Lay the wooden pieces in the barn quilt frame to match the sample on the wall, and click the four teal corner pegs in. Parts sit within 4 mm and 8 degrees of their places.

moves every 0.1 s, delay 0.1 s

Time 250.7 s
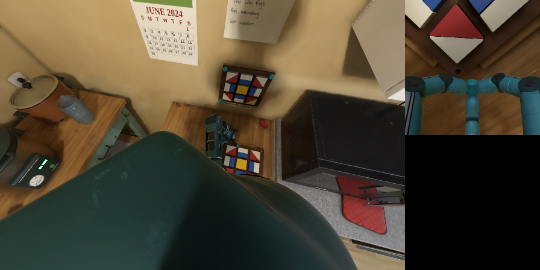C563 R536701334499600500400499496016t500483636i514508637m486508637e514641268 E554562

R506507503t500511493i484492488m516492488
Rt500511492i484491487m516491487
hold
Rt500512491i483491486m517491486
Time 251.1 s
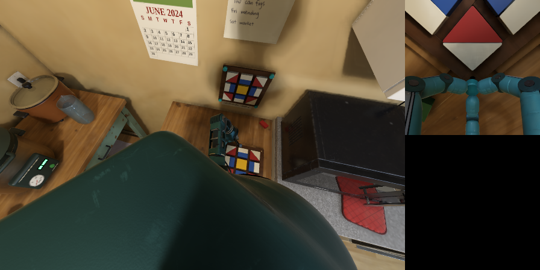C563 R538703335500600500400500498016t500483636i514508637m486508637e515640269 E554562

Rt500513491i482490485m518490485
hold
R499501500
R499503500
R499505500
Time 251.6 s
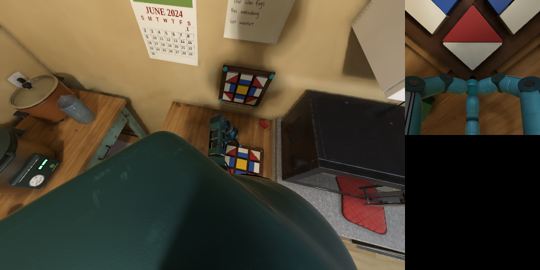C563 R538703335500600500400500497016t500483637i514508637m486508637e515640269 E554562

R500505500i482490485m518490485
R500505500i482490485m518490485
R500505500i482490485m518490485
R500504500i482490486m518490486
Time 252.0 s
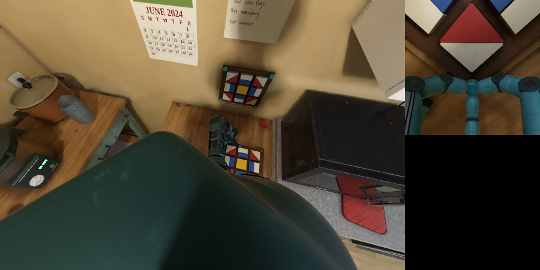C563 R538705335500600500400500497016t500483637i514508637m486508637e515640269 E554562

hold
R499502501
R499503500
hold
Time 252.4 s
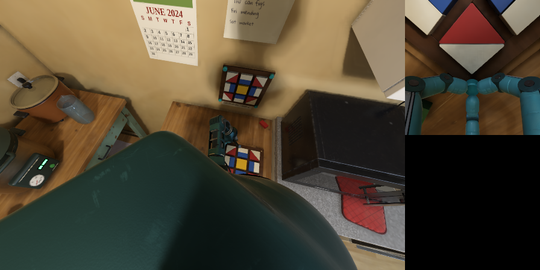C563 R538706336500600500400500498016t500483637i514508637m486508637e515640270 E554562

R500503500
R500504500
R501504500
R500506500t500512491i483491486m518491485
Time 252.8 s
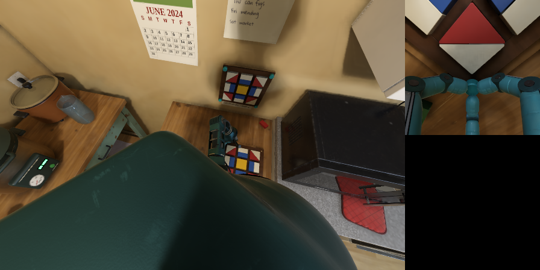C563 R538706336500600501400500497016t500483637i514508637m486508637e515640270 E554562

R500508500
R500510500
R500510500t500513491i482490485m519490484
R500508500
